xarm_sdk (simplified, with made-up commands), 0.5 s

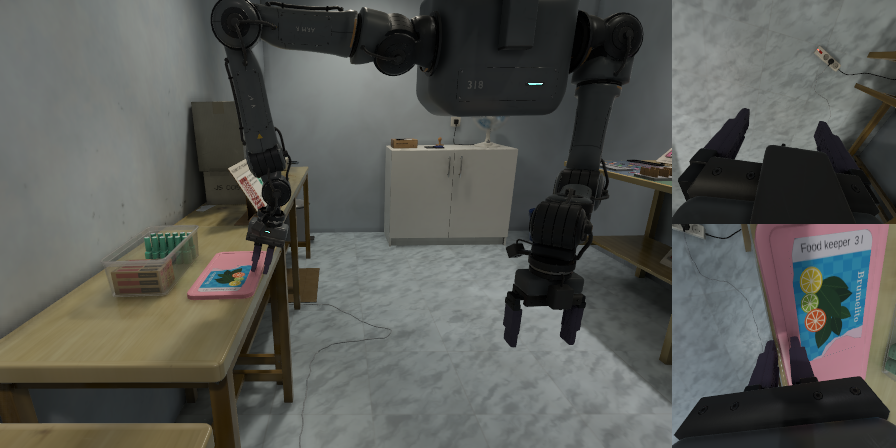R 45 -580 18, -1 -26 -97, -2 -97 26, 20. L 390 -38 14, 0 0 -100, 0 -100 0, 94. Base. Camera 962 -423 408, -96 4 -29, 5 100 -1
right.set_servo_cartesian([45.3, -579.8, 18.2, 165.1, 0.1, -1.2])
right.set_gripper_position(181)
left.set_servo_cartesian([390.4, -37.6, 13.8, 180.0, 0.0, 0.0])
left.set_gripper_position(850)
base.move(0.0, 0.0, 0.0)

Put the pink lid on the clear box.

right.set_servo_cartesian([45.3, -579.3, 17.8, 165.1, 0.1, -1.2])
right.set_gripper_position(0)
left.set_servo_cartesian([390.4, -37.7, 13.8, 180.0, 0.0, 0.0])
